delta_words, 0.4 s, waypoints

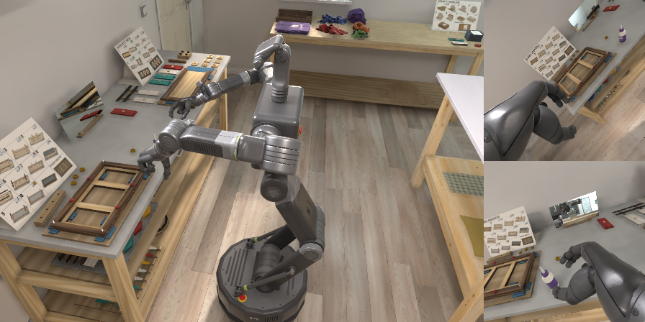R -311 924 1528, -45 59 -67, -83 -1 55, 47, tips 15 16 125, 24 78 126, 6 78 125, -9 40 66, -21 39 60. L -264 757 895, 0 100 0, 88 0 -48, 46, tips 15 -16 124, 24 -77 125, 6 -77 125, -10 -40 66, -22 -39 60. Base. Camera 1119, 1 62 79, 100 -1 0

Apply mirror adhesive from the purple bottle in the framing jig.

R left 63 down 61 near 31 tipnear 10 cw 8 tipleft 7 open 17t500491500i500508500m500509500r500500500l500500500 L left 1 down 1 tipaway 0 open 1t500500500i500501500m500500500r500500500l500500499 B500500500
